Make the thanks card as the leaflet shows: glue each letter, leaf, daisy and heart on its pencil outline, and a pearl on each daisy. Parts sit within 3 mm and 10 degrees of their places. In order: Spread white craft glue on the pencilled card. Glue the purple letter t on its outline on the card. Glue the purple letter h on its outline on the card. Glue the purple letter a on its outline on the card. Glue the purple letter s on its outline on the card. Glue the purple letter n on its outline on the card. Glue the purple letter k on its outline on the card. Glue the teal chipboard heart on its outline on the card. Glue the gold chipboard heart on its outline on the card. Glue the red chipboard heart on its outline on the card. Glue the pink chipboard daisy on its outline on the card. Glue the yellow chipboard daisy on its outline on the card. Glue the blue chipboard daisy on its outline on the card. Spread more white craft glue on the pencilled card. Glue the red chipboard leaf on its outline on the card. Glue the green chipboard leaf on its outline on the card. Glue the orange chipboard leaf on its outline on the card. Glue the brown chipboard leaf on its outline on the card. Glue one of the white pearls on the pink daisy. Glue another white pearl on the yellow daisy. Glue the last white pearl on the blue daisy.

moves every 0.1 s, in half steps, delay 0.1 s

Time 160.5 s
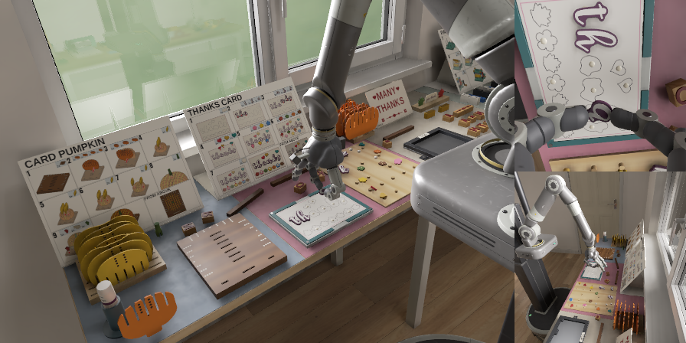C530 R529660482498600503449496586022t500475658i530606671m500521661r470605671e559501450

R465536466500438502500
R479544476500464502500
R493540491500486500500
R500524498
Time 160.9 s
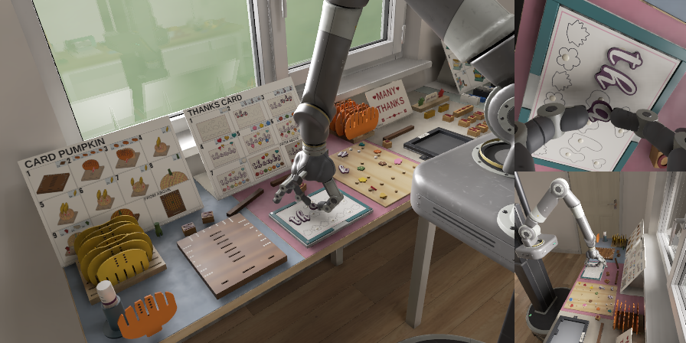C530 R522668476497600502420496560022t500475658i530605671m500521661r470605671e555506453

R502506500498500502500
hold
hold
R500506498502500500500
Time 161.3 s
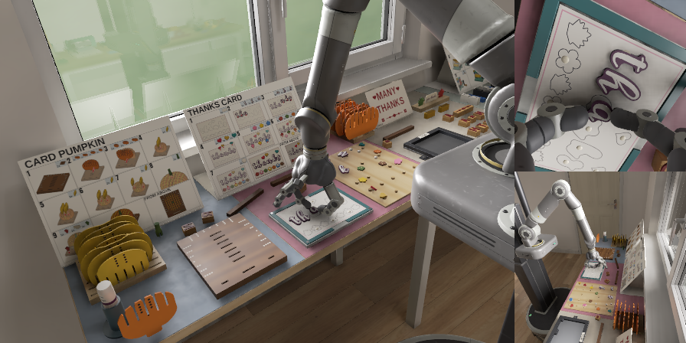C530 R523670476496600501419496559022t500475658i530605671m500521661r470605671e554508455

R500512498t500502499i500501499r500502499
R500514498i500503498m500497499r500504498
R500512500t500501499i500505497r500505497
Ri500505497r500505497
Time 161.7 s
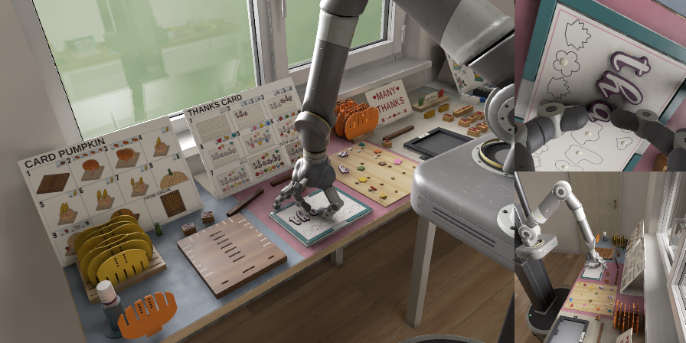C530 R522672476496600502419495559022t500475658i530608669m500521661r470607670e552510455

Ri500504497r500504497
Ri500503498m500498499r500504497
Ri500503498r500504498
Rr500502499
Rt500501500i500499500m500499500r500499501
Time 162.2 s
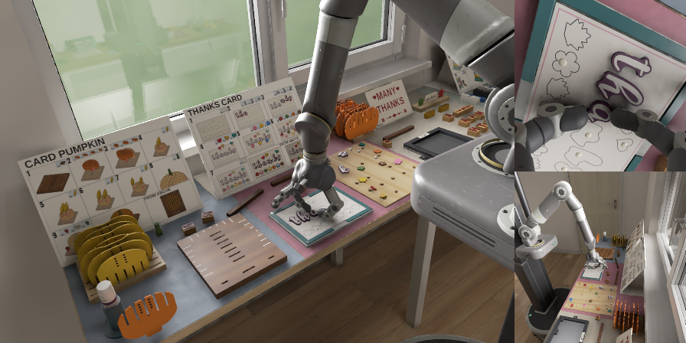C530 R522672476496600502419495559023t500475658i530613666m500521660r470613666e552510455

Rt500499500i500498501m500501500
Rt500497500m500502500r500498501
Rm500503500
hold
R500498500
R500482500t500498500
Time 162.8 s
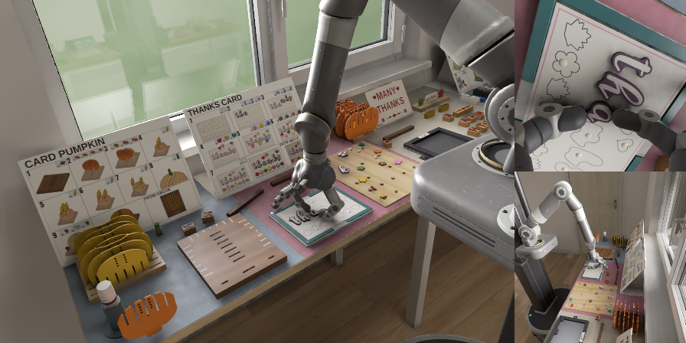C530 R522672476496600502419496559026t500473658i530612666m500523660r470611667e552510455

R500460502502502500500t500505501i500513490m500495500r500513490
R501432506502510500500t500506500
R504414514500520500500m500495500
R508416533498548500500t500504500m500495500
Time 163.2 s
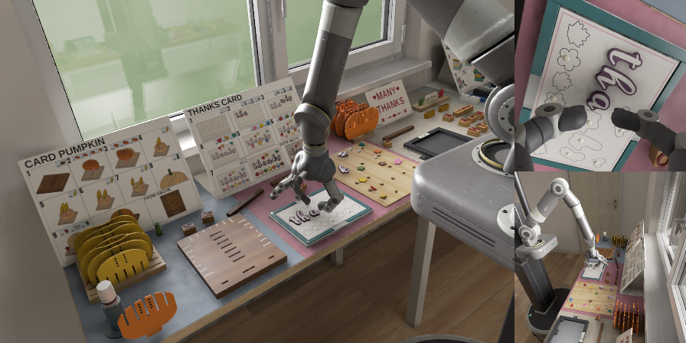C530 R522666476496600503420495560025t500474658i530617663m500522660r470617663e556504451

R513432553498576498500t500503500i500501499m500495500
R512460561498588498500t500503500m500495500r500501499
R512484563500592498500t500504500m500495500
R512496565500592498500t500504500m500495500
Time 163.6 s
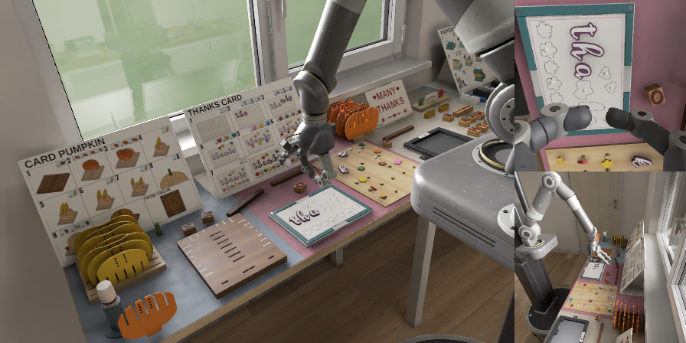C530 R525649486498600504461496592013t500479658i530624657m500515660r470624657e562496445

R512498565500592500500t500504500m500495500
R512500565502592500500t500505500m500495500
R514500563502590500500t500505500m500495500
R514500563500590500500t500505500
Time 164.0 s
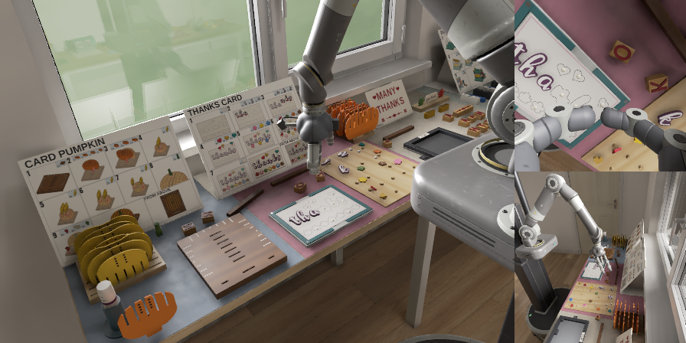C530 R528649501501600504532496595003t500483659i530624657m500510660r470625657e555501445

R514500565500592500500t500505499
R514500565500592500500t500505499
R512500563502590500500t500501498i500499501m500497498r500498501
R514500563502590500500i500496504r500496504
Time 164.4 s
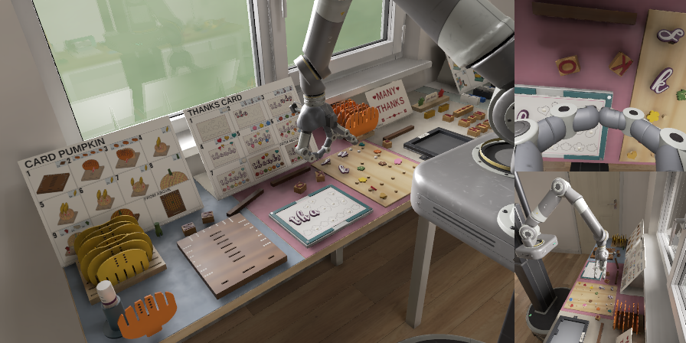C530 R531649515503600501586496551000t500488659i530624657m500508661r470625657e549508448

R514500563500590500500t500501499i500495504r500495505
R514500565500592500500t500501499i500494505r500495504
R514502565502592500500i500496503r500498502
R514506563502590502500i500497502r500499501
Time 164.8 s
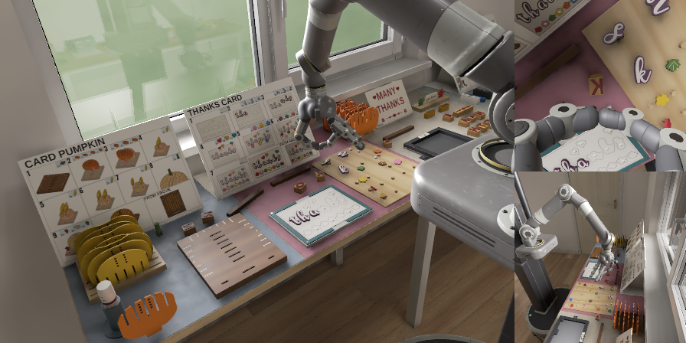C530 R534648529504600498598496482000t500487658i530620661m500507660r470620661e542518453

R514514561502588502500r500498501
R513540555500578500500r500499500
R510566543500560500500r500501499
R507570525502536502500r500499500
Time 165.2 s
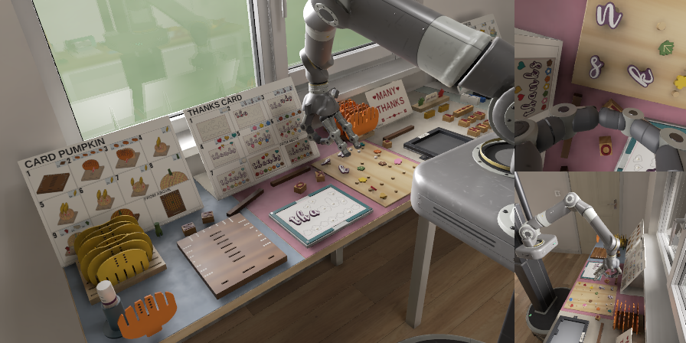C530 R537653542502600497566496425000t500487658i530617663m500507660r470617663e538532460

R505556509502514502500
R502530502r500497502
hold
hold
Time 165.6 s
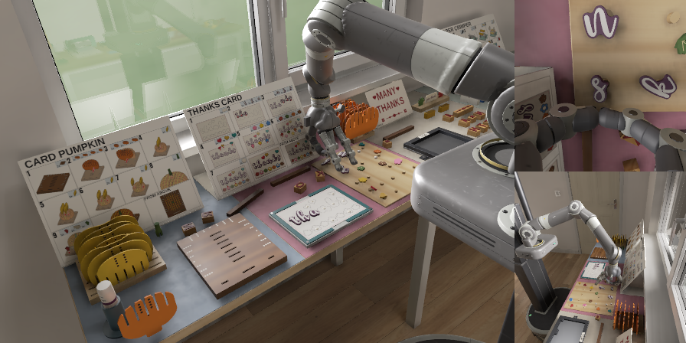C530 R538665545501600496552496415000t500487658i530616663m500507660r470616663e537542465

hold
hold
hold
R498500498
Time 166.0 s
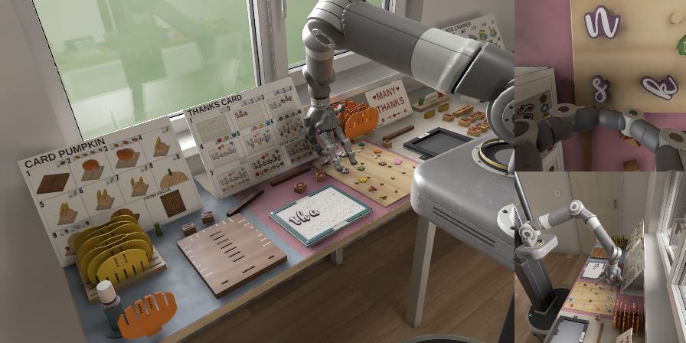C530 R538665545501600497553497415000t500487658i530616663m500507660r470616663e537542465

hold
hold
hold
R517502510m500498499
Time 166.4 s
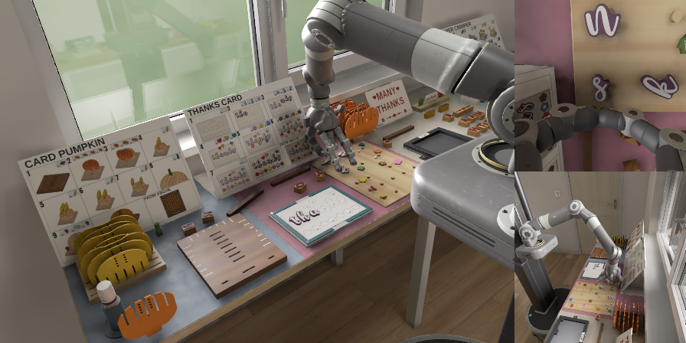C530 R538665545501600497553497415000t500487658i530616663m500507660r470616663e537542465

R535506520
R546516526502502498500
R544526527
R526530517
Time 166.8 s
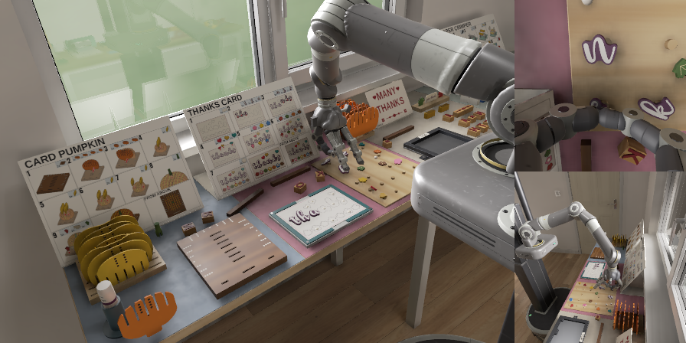C530 R545667549502600497552496415000t500487658i530616663m500507660r470616663e539543468

R509530507
R496518499
R491504493
R489500491
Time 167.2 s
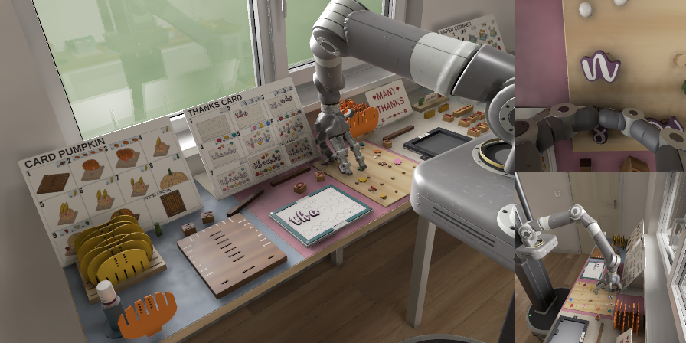C530 R547672551502600497552497415000t500487658i530616663m500507660r470616663e541547471

R489500493
R489500493t500501499
R491500493
hold
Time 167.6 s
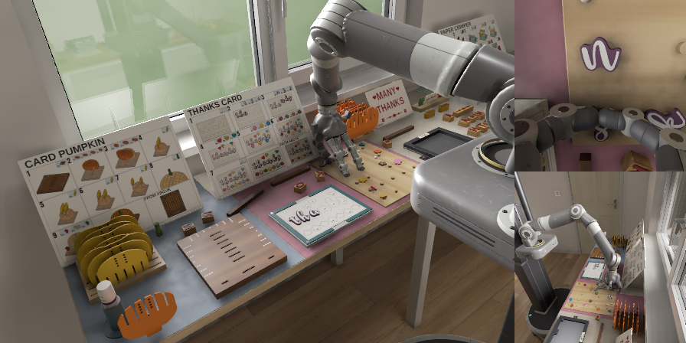C530 R545672549502600498552497415000t500487658i530616663m500507660r470616663e539547470

R498500498
hold
hold
R500478500
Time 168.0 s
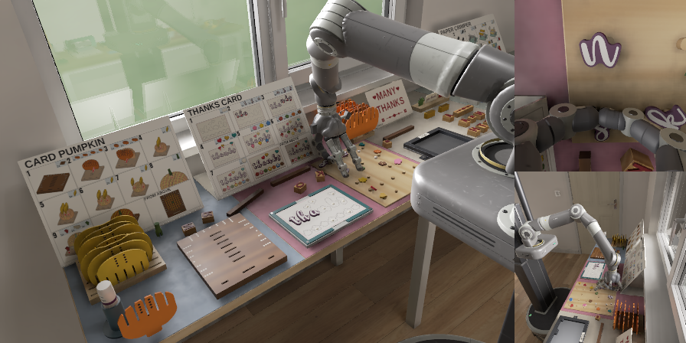C530 R544672548502600498552497415000t500487658i530616663m500507660r470616663e539547469

R498460498500498500500
R482462486500490502500t500499500i500502499m500501500r500502499
R471480476500484500500t500494500i500506496m500508500r500506496
R478492483500488500500t500491501i500507494m500512500r500508494
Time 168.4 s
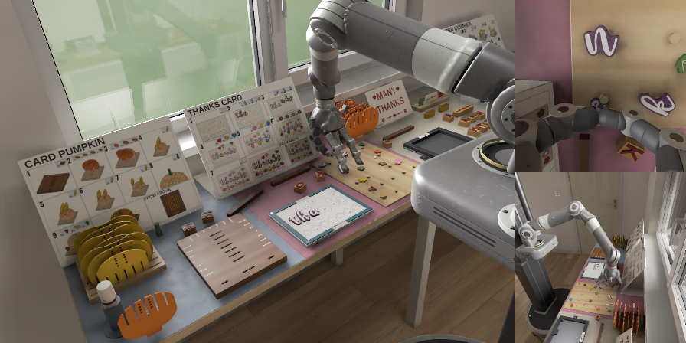C530 R542666547502600498555497417000t500487658i530617663m500507660r470617663e539542467

Rt500492500i500506495m500511500r500506495
hold
R500500500i500504496
Ri500502498m500502500
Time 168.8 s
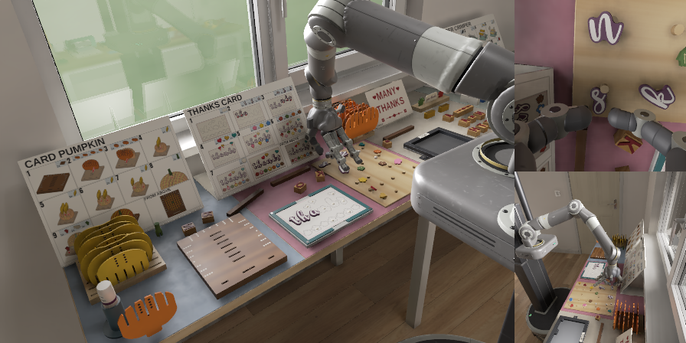C530 R540665545502600498559497420017t500478658i530624658m500519660r470624657e538541465

R498508496500502500500t500498500m500502500
R497520492500504500500i500503497m500502500
R497530492500504500500i500503497
R498534496
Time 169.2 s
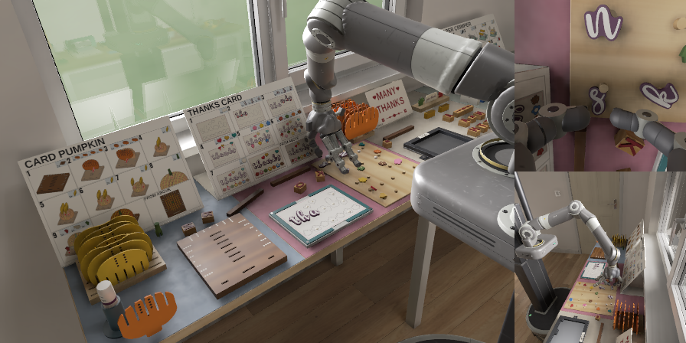C530 R539668544502600498558497419021t500477658i530623659m500521660r470624657e537542465

R500530500
R500520500
R500510500500500500500
hold
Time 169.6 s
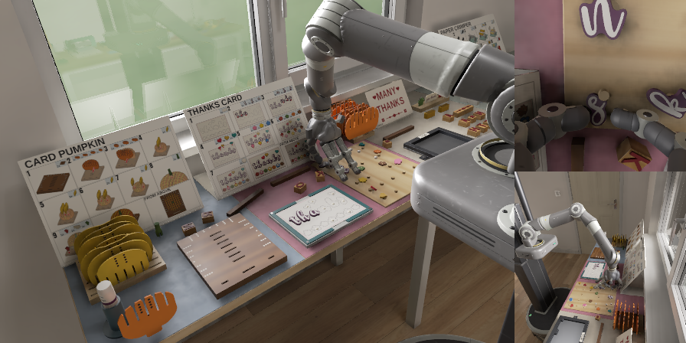C530 R539674544502600498558497418021t500477658i530622659m500521660r470624657e537546466

hold
Rt500504500i500502498m500496500
Rt500505500m500495500
R500500500t500505500m500495500
Rt500499500i500503497m500495500
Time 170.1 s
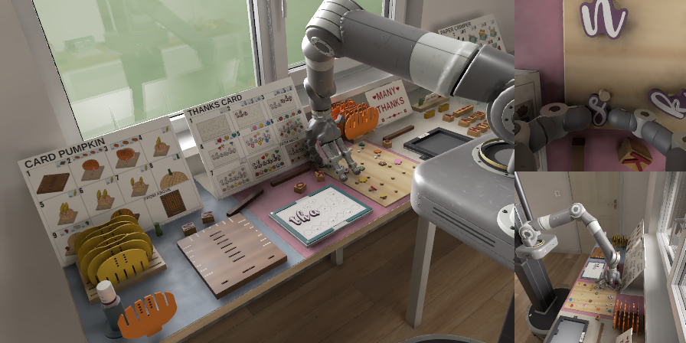C530 R539674544502600498558497418017t500478658i530622660m500519660r470624657e537546466

Rm500498500
Rt500501499i500503498m500497498r500499500
Rt500503499i500499501m500497498r500496504
Rt500503499i500497502m500499499r500494505
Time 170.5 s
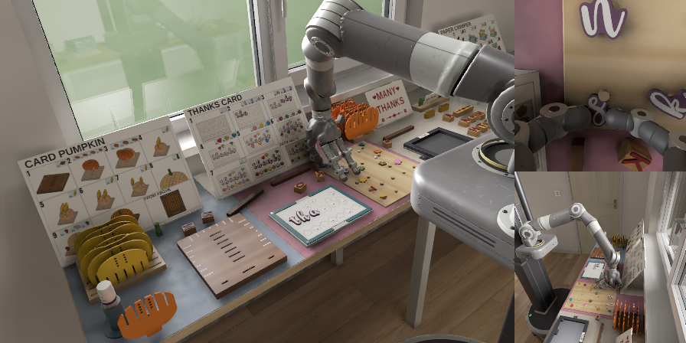C530 R539674544502600498558497418014t500478658i530622660m500515660r470623659e537546466

Rt500503499i500495504m500499500r500496503
hold
Ri500495504r500496503
Ri500495504r500495504
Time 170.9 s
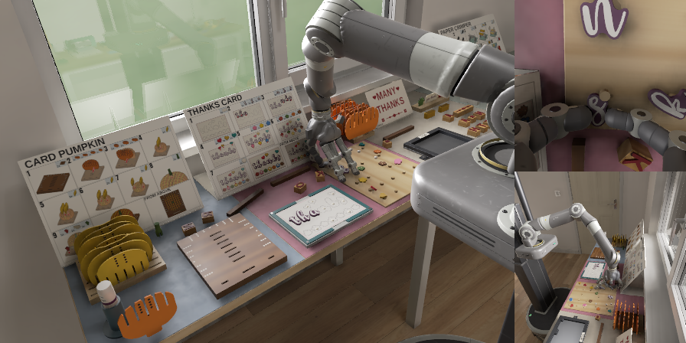C530 R539674544502600498558497418013t500479658i530617663m500515660r470617663e537546466

R502490500m500498499r500494504
R502474500t500503498
R501450496500498500500t500504498m500497499
R500430488500494500500t500503499r500496502
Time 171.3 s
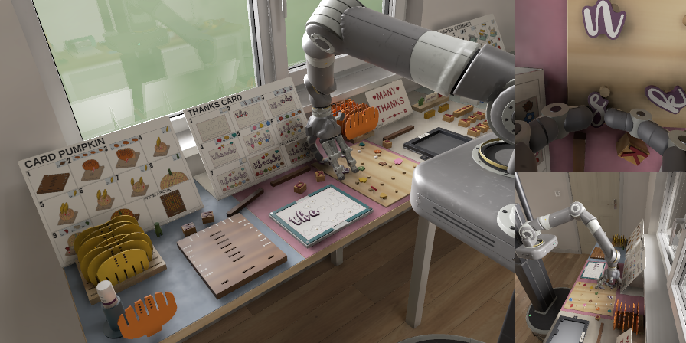C530 R539670544502600498558497418012t500480658i530613667m500515660r470611668e537544465

R503418463498478498500r500497502
R507418433498458496500m500496498
R510436404498440496500i500499500r500498501
R512462386496428497500i500499501r500498501
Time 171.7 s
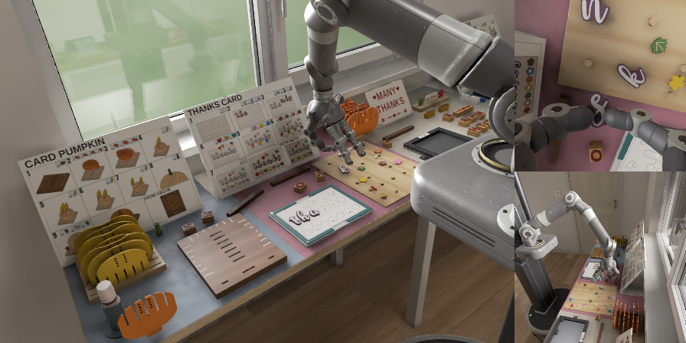C530 R540653533503600498575497434011t500480658i530613667m500515660r470608669e538528457

R513486377495422495500i500498501r500498501
R514502375497422494500i500496502
R515520377497424494500i500499500r500499501
R514540385497428494500i500498501
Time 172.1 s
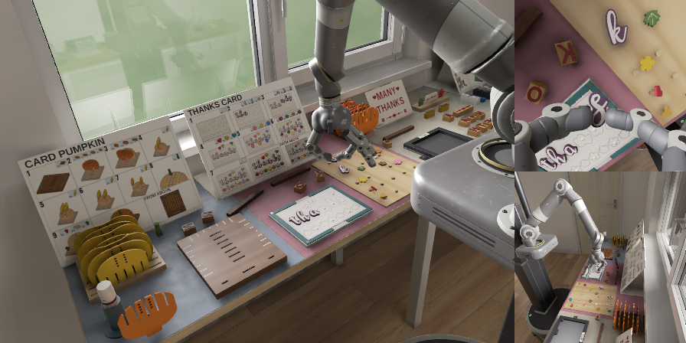C530 R543651506507600500599493487011t500480658i530609669m500515660r470606670e543510442

R509560412499444496500i500496502
R507572441500464498500
R504566469498482498500
R502552488
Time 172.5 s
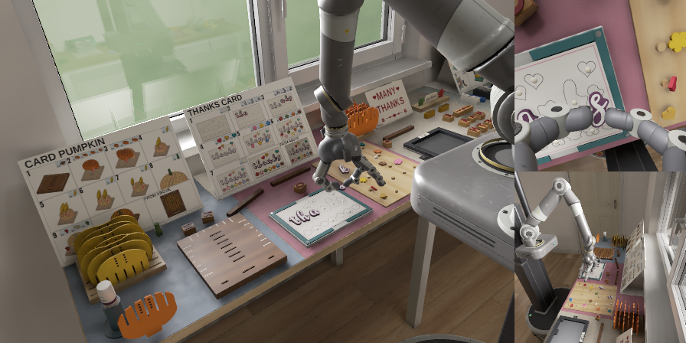C530 R545664489509600503597491524011t500480658i530606671m500515660r470606671e544507440

R499530496500500500500
hold
R500500500t500501500i500501500
Ri500503499r500502499
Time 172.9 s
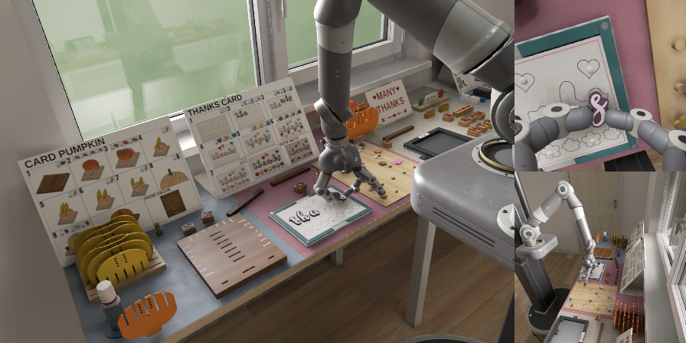C530 R545670488509600503596490525011t500480658i530605671m500515660r470606671e542512443

Ri500504498m500497498r500503498
R502500500500496500500r500503498
R502500502500492500500i500502498r500503498
R502504502500488500500i500502498r500503498
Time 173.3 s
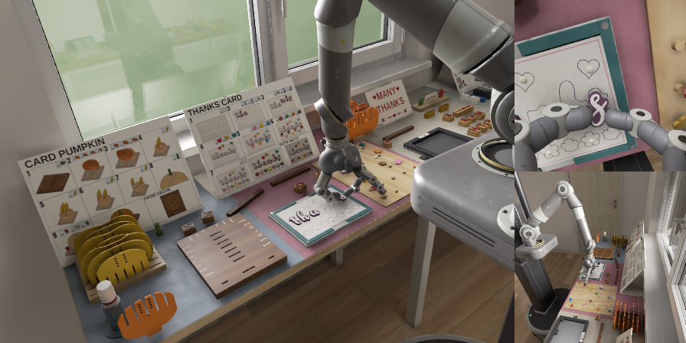C530 R545670489509600503596491526011t500480658i530609669m500514660r470608669e542512444

R502510502498488502500i500503498m500498499r500503498
R502512502498492502500i500503498r500503498
R500512502500496500500i500503498r500503498
R500508500i500503498r500503498
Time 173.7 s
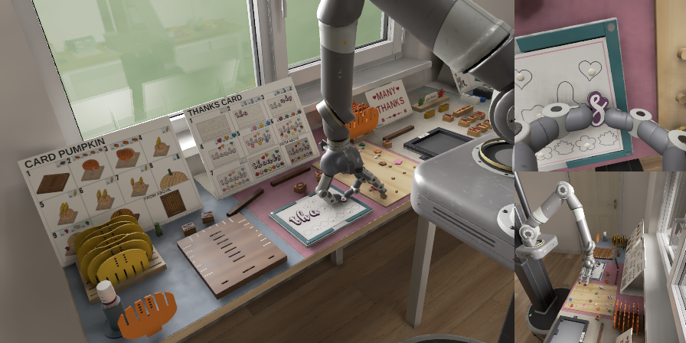C530 R545672489508600503594492534011t500480658i530612667m500514660r470611667e543512447

Rr500503498
hold
Ri500502499
Rr500501499
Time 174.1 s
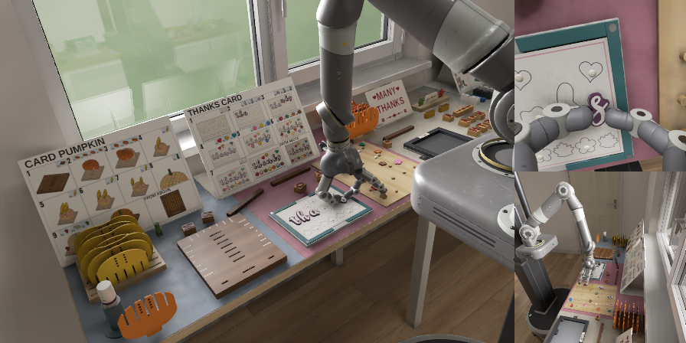C530 R545672489508600503593491534011t500480658i530614665m500515660r470614665e543513447

Rt500501500i500500499m500499499
Rt500499500i500498501m500499500r500499500
Rt500498500m500502500
Rr500500501
Rt500498500
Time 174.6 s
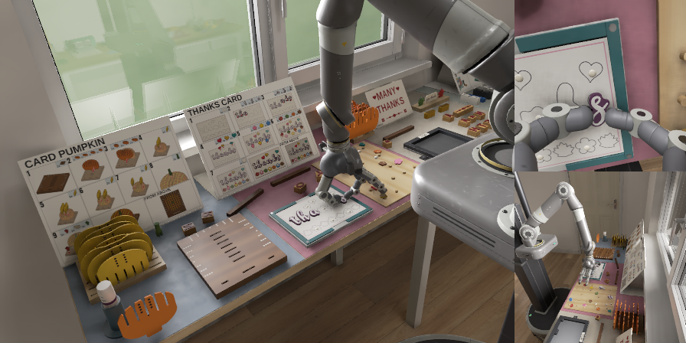C530 R545672489508600503594491534011t500480658i530614665m500515660r470614665e543513447

hold
R500492500t500498501m500501500
R500474500t500498501r500501499
R511458509500502498500t500494501i500504497m500507500r500505496
